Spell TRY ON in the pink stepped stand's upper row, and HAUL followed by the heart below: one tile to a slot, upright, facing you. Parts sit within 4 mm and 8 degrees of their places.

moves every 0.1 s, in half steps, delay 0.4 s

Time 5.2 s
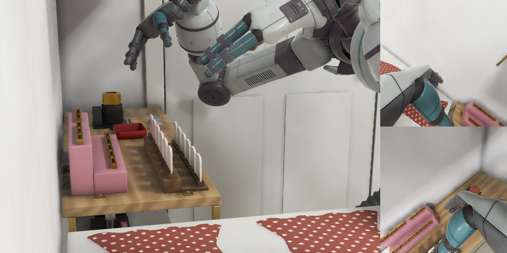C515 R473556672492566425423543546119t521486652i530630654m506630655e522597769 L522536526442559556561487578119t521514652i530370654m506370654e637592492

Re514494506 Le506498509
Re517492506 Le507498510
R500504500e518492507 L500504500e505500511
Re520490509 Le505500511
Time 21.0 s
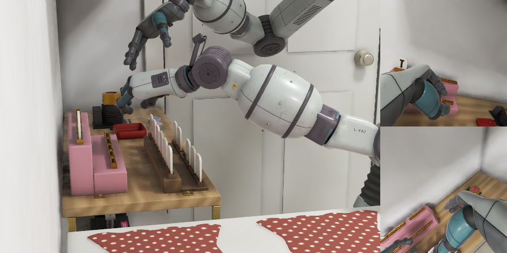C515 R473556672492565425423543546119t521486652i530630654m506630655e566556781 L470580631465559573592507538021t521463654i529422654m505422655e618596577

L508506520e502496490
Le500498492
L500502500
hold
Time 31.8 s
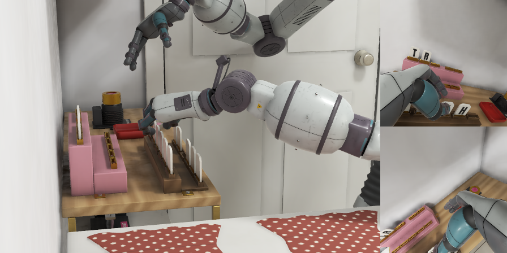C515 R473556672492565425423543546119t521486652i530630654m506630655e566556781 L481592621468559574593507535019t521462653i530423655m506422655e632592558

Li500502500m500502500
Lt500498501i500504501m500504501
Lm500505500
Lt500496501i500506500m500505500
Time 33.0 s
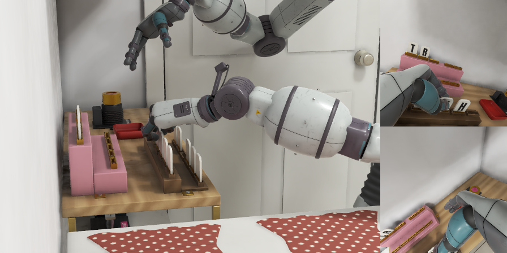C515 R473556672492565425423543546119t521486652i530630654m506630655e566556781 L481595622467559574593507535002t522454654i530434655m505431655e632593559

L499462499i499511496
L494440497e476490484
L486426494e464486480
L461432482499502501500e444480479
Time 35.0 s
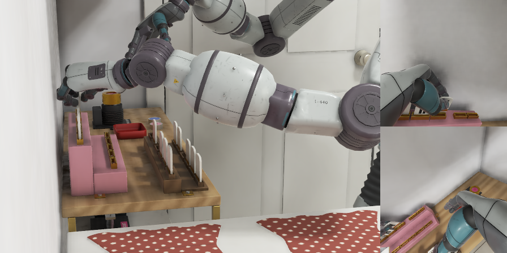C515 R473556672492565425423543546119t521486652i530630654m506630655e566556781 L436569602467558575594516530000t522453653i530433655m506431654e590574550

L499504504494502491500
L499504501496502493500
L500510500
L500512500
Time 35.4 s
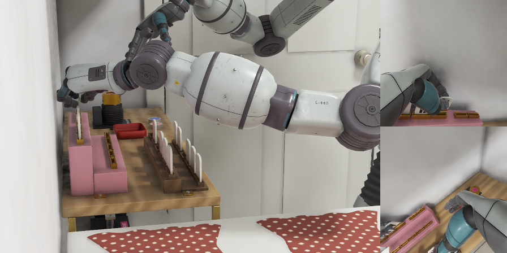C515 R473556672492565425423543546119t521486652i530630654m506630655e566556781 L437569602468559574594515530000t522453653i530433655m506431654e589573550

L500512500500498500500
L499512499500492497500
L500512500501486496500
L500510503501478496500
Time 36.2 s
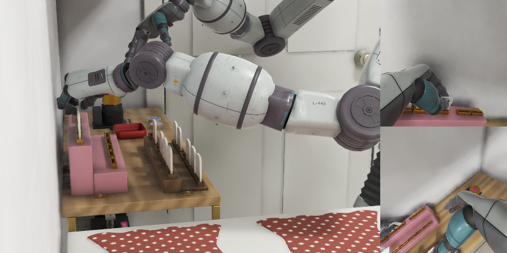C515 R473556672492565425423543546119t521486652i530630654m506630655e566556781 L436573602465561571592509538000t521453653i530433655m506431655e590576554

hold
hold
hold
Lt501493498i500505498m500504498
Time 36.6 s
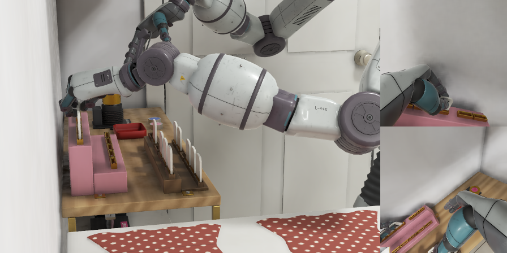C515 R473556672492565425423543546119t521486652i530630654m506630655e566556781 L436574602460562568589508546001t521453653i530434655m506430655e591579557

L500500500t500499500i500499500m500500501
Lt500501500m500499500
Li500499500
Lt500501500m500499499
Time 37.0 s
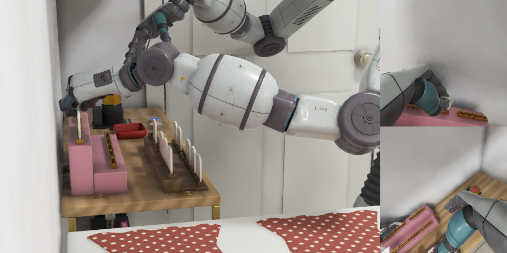C515 R473556672492565425423543546119t521486652i530630654m506630655e566556781 L436574602460562568589508546001t521453653i530434655m506430655e591579557

Lt500501500i500499500
Lt500505500i500495500m500495500
Lt501508500i500491500m500494500
Lt501505500m500496500
Lt500502500i500496500
hold
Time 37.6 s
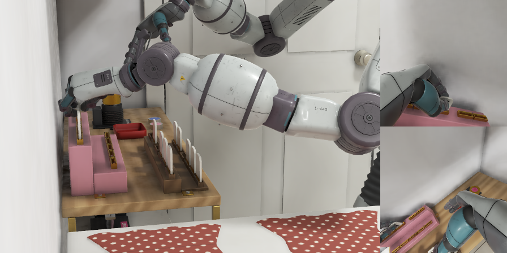C515 R473556672492565425423543546119t521486652i530630654m506630655e566556781 L436574602460562567589508546006t521456653i530431655m506428655e591579558

hold
L500490500
L500474497
L503454492
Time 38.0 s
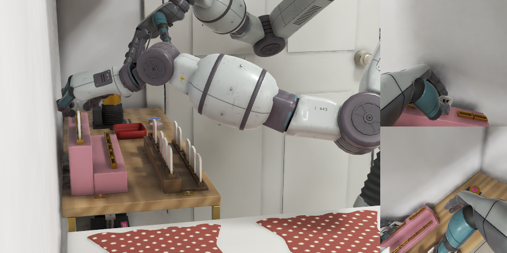C515 R473556672492565425423543546119t521486652i530630654m506630655e566556781 L436574602460562567589508546018t521461653i530423655m506423655e591579558

L507440487
L526454478500502500500t500501500i500498500m499499500e509488466
L552490467501504499500e543498453
L572522456501506499500
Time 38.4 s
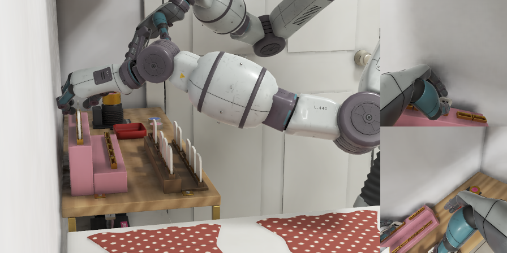C515 R473556672492565425423543546119t521486652i530630654m506630655e566556781 L436570602460562567589508546018t521461653i530423655m506423655e590578557

L579530452503506500500t500501500
L582532449503506500500
L581534452503506500500
L579534452501506501500
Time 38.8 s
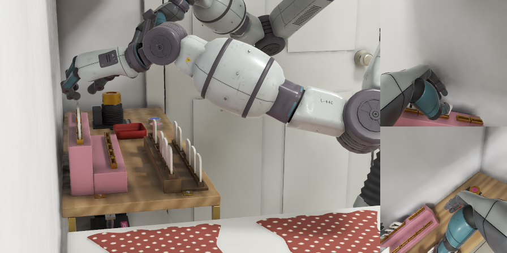C515 R473556672492565425423544546119t521486652i530630654m506630655e566556781 L444565596461562568589507545020t521462653i530422655m505422655e598577548

L579534452503506500500
L580534450503506500500
L580534450503508500500
L579534452
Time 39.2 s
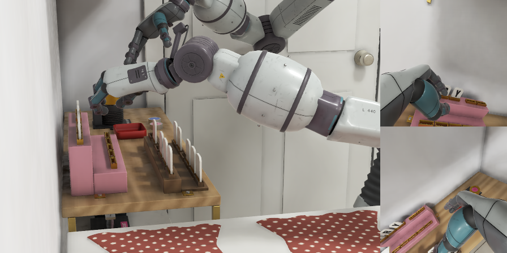C515 R473556672492565425423544546119t521486652i530630654m506630655e566556781 L462571585463561570591508542020t521462653i530421655m505422655e617578538

L573530455503506500500
L560526464
L543518472501504499500
L526514483
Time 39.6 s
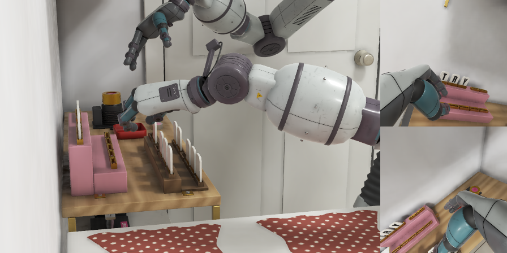C515 R473556672492565425423544546119t521486652i530630654m506630655e566556781 L479579575465560572592508538020t521463653i530421655m505422655e637574528

hold
hold
hold
L500500500
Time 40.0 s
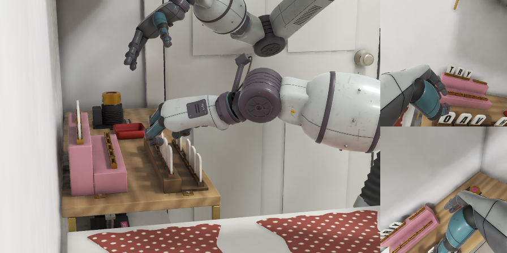C515 R473556672492565425423543546119t521486652i530630654m506630655e566556781 L491584568467559574593507535020t521463653i530421655m505422655e648570523

L501506504
L500514514
L497526523
L495532530
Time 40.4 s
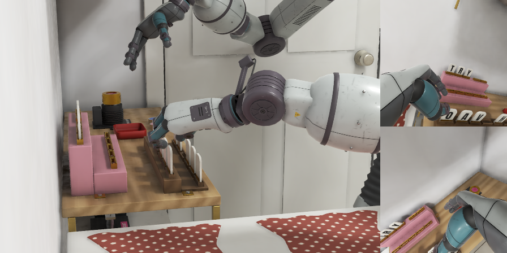C515 R473556672492565425423543546119t521486652i530630654m506630655e566556781 L491584567468559574593507535020t521463653i530421655m505422655e648569522

L495534530
L497528523
L498522516t500497500i500503500m500503500
L500520511i500502499m501502499
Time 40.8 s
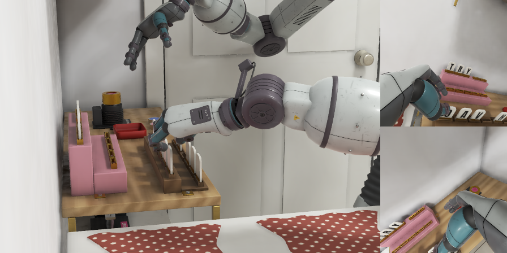C515 R473556672492565425423543546119t521486652i530630654m506630655e566556781 L491588571468559574593507535020t521463653i530421655m505422655e647572526

L501516507t501493499i500505499m501503499
L500508503t500499500i500501500m500501500
Lt500498499i500502500m500501500
Lt500502501i500499501
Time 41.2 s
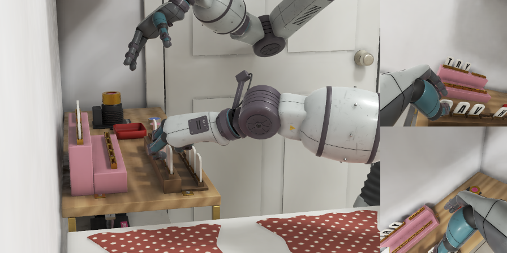C515 R473556672492565425423543546119t521486652i530630654m506630655e566556781 L490594575468559574593507535018t521461653i530423655m505423655e647575529

Lt500498500i500503500m500503500
Lt500498501i500504500m500505500
Lt500496500i500506500
Lt500496500i500505500m500505500
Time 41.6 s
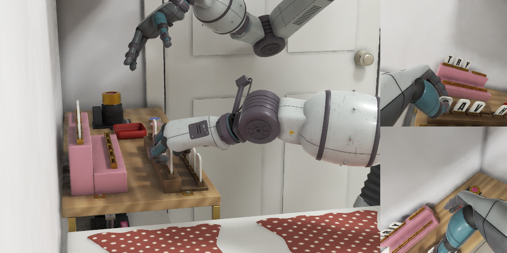C515 R473556672492565425423543546119t521486652i530630654m506630655e566556781 L490596576468559574593507535012t522458653i530425654m506425654e647576529

Lt500495500i500505500m500505500
Lt500498500i500505500m500502500
Lt500496499i500503499m500501499
Lt501490496i499506497m500502498
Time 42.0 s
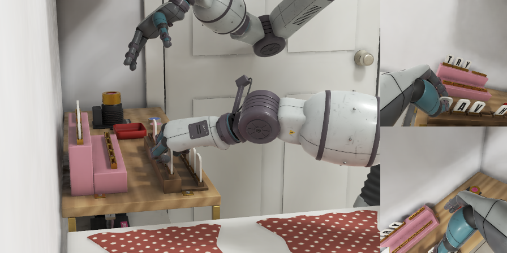C515 R473556672492565425423543546119t521486652i530630654m506630655e566556781 L490596576468559574593507535004t522455653i530431655m506430654e647576529

Lt501486494i499507496m500504497
Lt501487495m500504498
L500488500t501487496i500509497m500505498
L500470500
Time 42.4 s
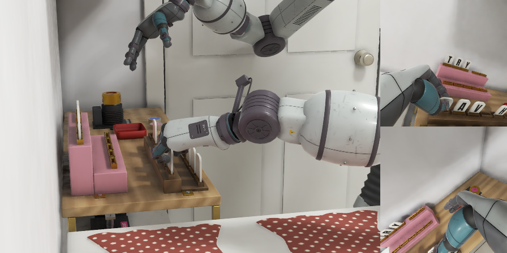C515 R473556672492565425423543546119t521486652i530630654m506630655e566556781 L490595576468559574593507535002t522454653i530433655m506431654e647575529

L497444500
L497422503
L486414511
L464422529499502501500
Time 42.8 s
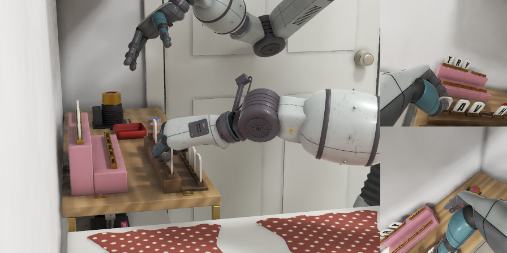C515 R473556672492565425423543546119t521486652i530630654m506630655e566556781 L490593576468559574593507535000t521453653i530433654m505432654e647575529

L441442548500504503500
L427466560500502503500
L422480567500502503500
L422482567499502504500
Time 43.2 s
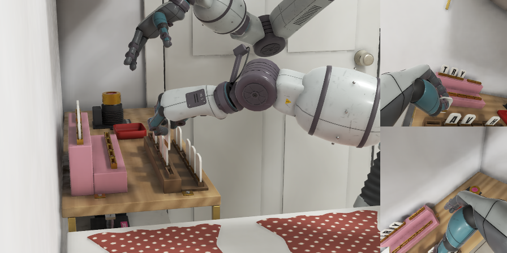C515 R473556672492565425423543546119t521486652i530630654m506630655e566556781 L487576579468559574593508535000t521453653i530433654m505432654e640573527

L424482565499502504500
L424482565499500504500
L421482565499500504500
L420482566499502504500
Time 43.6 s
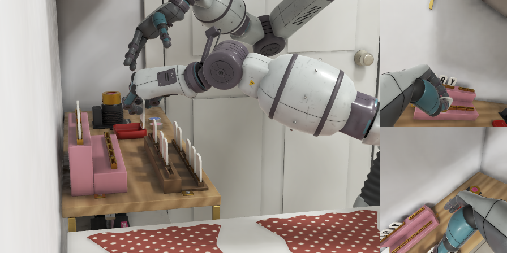C515 R472556672492566425423543546119t521486652i530630654m506630655e566556781 L471569593468559574594510532000t521453653i530433654m505432654e621577536

L421482568499502504500
L422482567499500504500
L425494561499500504500
L430512551
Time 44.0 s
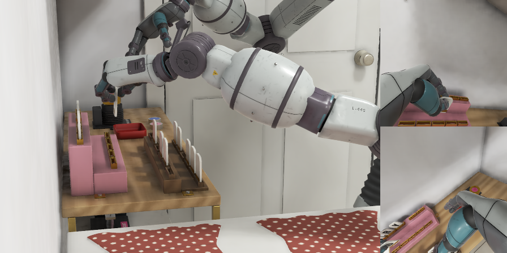C515 R473556672492566425423543547119t521486652i530630654m506630655e566556781 L454565607468558575594512531000t521453653i530433654m505432654e602578547

L444528537499500501500
L466534519
L486530505
hold
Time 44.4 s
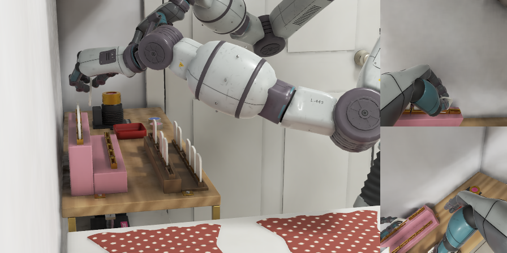C515 R473556672492566425423543546119t521486652i530630654m506630655e566556781 L437564620468558575595514529000t521453653i530433654m505432654e586576558

hold
L500500500
hold
L500504500500498500500
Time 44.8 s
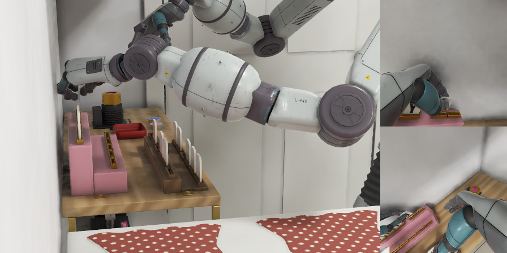C515 R473556672492565425423543546119t521486652i530630654m506630655e566556781 L432569623468559574595515529000t521453653i530433654m505432654e583576562

L500506500503496497500
L500510500
L500514500503498497500
L500516500503496497500
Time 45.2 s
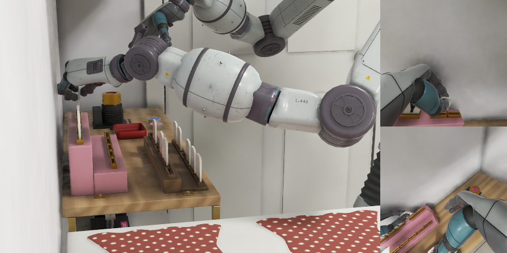C515 R473556672492565425423543546119t521486652i530630654m506630655e566556781 L432569623467559574594515530000t521453653i530433654m505432654e583576562

L499514501501490496500
L499512501500482494500
L501510504500474494500
L503508503500476497500
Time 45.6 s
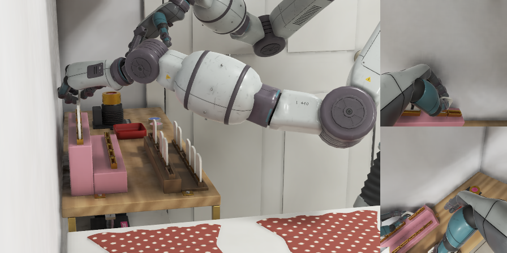C515 R473556672492565425423543546119t521486652i530630654m506630655e566556781 L432572623467558575594512532000t521453653i530433654m505432654e584577564

hold
hold
L500502500
hold
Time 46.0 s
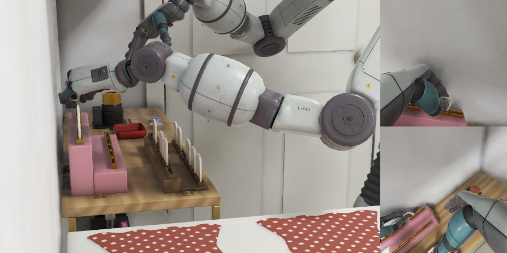C515 R473556672492565425423543546119t521486652i530630654m506630655e566556781 L432574623458558570588508546001t521453653i530434654m505430655e586582573

Lt501493498i500504498m501504498
Lt499500500i500501500m500501500
Lt500501500i500499500m500499500
Lt500501500
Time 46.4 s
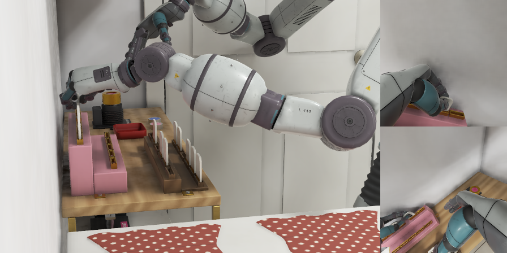C515 R473556672492565425423543546119t521486652i530630654m506630655e566556781 L432574623457558569588509547001t521453653i530434654m505430655e587583574

Lt500501500i500499500m500499500
Lt500501500i500499500m500499500
Lt500505500i500494500m500495500
Lt501507500i500492500m500494499
Lt501505500m500496499
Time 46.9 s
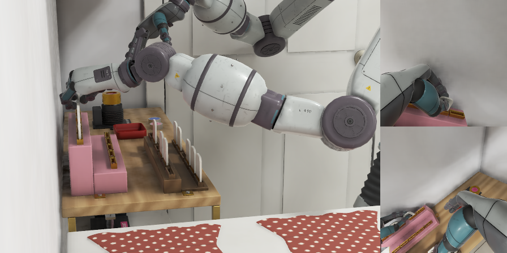C515 R473556672492565425423543546119t521486652i530630654m506630655e566556781 L432574623457558569588509548004t521455653i530432655m505428655e587583574

Lt500502500
L500488500
L500470497
L506452492t500501500i500498500m500499500
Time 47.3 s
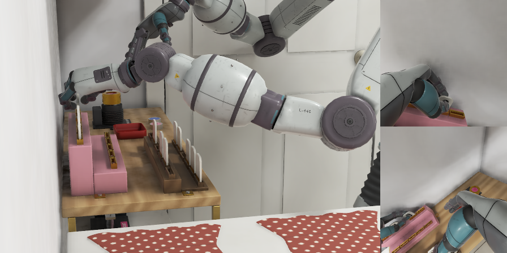C515 R473556672492565425423543546119t521486652i530630654m506630655e566556781 L432574623457558569588509548015t521460653i530426655m505423655e587583574

L514442486
L536456477500502500500
L563490464501504499500e549510450
L584522455501506499500e576518438
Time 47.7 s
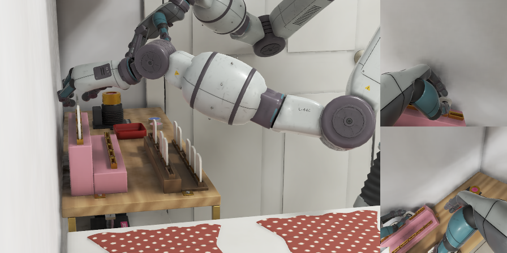C515 R473556672492565425423543546119t521486652i530630654m506630655e566556781 L432570622457558569587509548018t521461653i530424655m505423654e586582573

L591528454500508500500
L593528455500508500500
L593530455501508499500
L593532455500506497500
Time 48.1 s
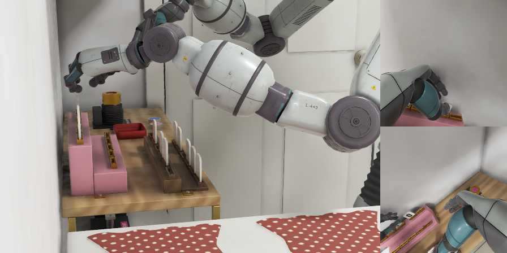C515 R473556672492565425423544546119t521486652i530630654m506630655e566557781 L442564617458559569588508546020t521462653i530422655m505422654e595584564

L593532455500508497500
L591530454501508499500
L593530452501508499500
L594532454500508500500
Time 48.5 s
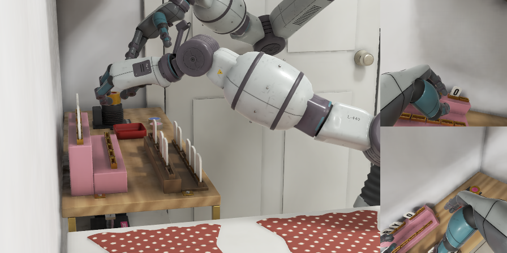C515 R473556672492565425423544546119t521486652i530630654m506630655e566556781 L462570607461559571590508543020t521462653i530422655m505422654e615586552

L593532455501508499500
L587538458501506499500
L577548462
L563550470
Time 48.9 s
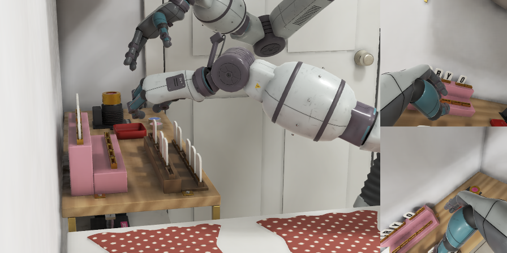C515 R473556672492565425423544546119t521486652i530630654m506630655e566556781 L482577597465559573592508538020t521462653i530422655m505422654e637583540

L543538478
L524524488
L510512496
hold
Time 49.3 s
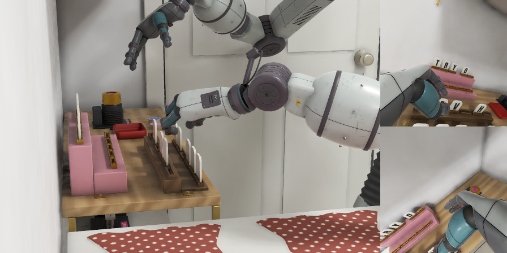C515 R473556672492565425423544546119t521486652i530630654m506630655e566557781 L500586588467559574593508536020t521462653i530422655m505422654e656577532

L500502500
hold
hold
L497516514
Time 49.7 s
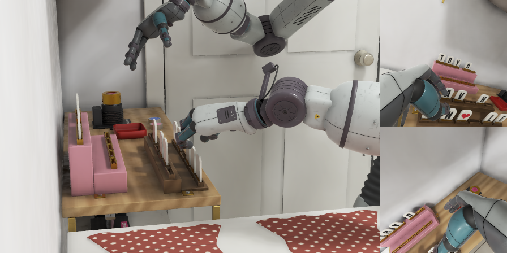C515 R473556672492565425423543546119t521486652i530630654m506630655e566556781 L505590586467559574593507536020t521462653i530422655m505422654e660576531

L495532527
L494538534
L494536531t500499500i500502500m500501500
L495532524i500501500m501500500
L498528516t501495499i499504499m500501500
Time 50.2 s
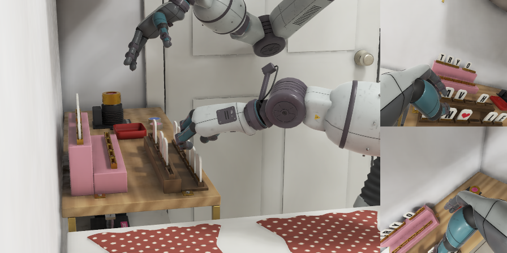C515 R473556672492565425423543546119t521486652i530630654m506630655e566556781 L505593588467559574593507535020t521462653i530422655m505422654e659578533

L498514507t500498500i500502500m500502500
Lt501497499i500503499m500501499
Lt500502500i500500501m500501500
Lt500501500i500501500
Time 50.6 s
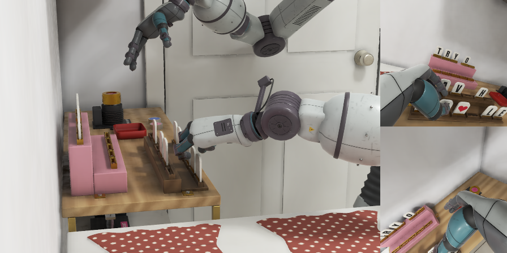C515 R473556672492565425423543546119t521486652i530630654m506630655e566556781 L503600594467559574593507535018t521461653i530423655m506422654e658581538

Lt500497499i500503499m500501500
Lt500499501i500503500m500502501
Lt500498501i500504500m500504500
Lt500499501m500504500
Lt500496500i500505500m500505500
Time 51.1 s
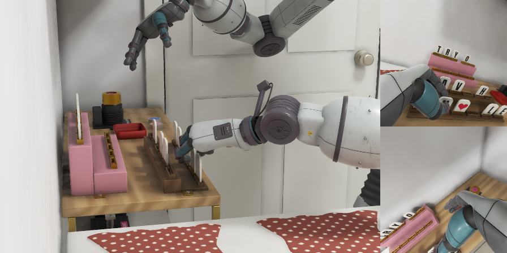C515 R473556672492565425423543546119t521486652i530630654m506630655e566556781 L503601594467559574593507535013t522459652i530426654m506424654e658582539

Lt500496500i500504500m500505500
Lt500496500i500505500m500505500
Lt500501500i500501500m500505500
Lt500496499i500503499m500501499
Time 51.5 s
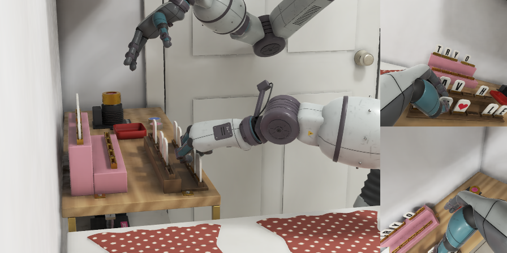C515 R473556672492565425423543546119t521486652i530630654m506630655e566556781 L503601594467559574593507535006t522456653i530431654m506428654e658582539

Lt501490497i500505498m500502499
Lt501484495i499508497m500503498
L500498500
L500480500i499509497m501505498
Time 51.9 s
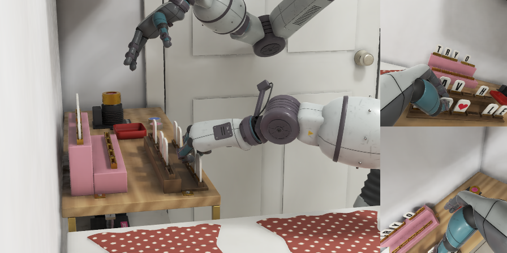C515 R473556672492565425423543546119t521486652i530630654m506630655e566556781 L503601594467559574593507535003t522456654i530433655m506432655e658582539

L500456500
L500428500
L496408501
L484400510
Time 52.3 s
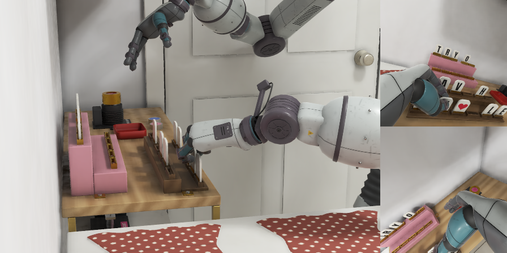C515 R473556672492565425423544546119t521486652i530630654m506630655e566557781 L503600595467559574593507536001t521454653i529434655m506432655e658582538

L469406516
L444428532500502500500
L421454545500504503500
L409474552
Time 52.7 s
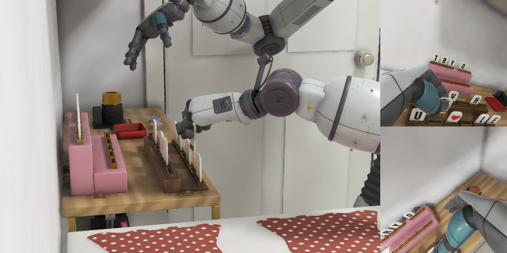C515 R473556672492565425423543546119t521486652i530630654m506630655e566556781 L502581595467559574593507536000t521454653i529434655m506432655e654581537

L409482555499502504500
L409484555
L409486555499500504500
L407486554499500504500
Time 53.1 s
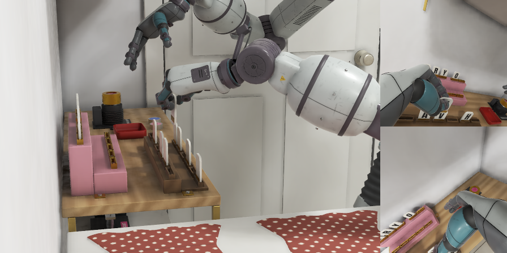C515 R473556672492566425423543547119t521486652i530630654m506630655e566556781 L487570604468559574594508534000t521454653i529434655m506432655e633584541

L407488554499502504500
L407486554
L407488554500500503500
L409488555499500504500
